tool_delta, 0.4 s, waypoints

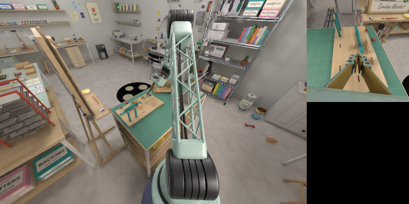R -61 669 834, -59 73 -35, -48 3 88, 3. Camera 770, 0 67 74, 100 0 0

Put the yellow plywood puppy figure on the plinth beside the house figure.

R479510478472495542497
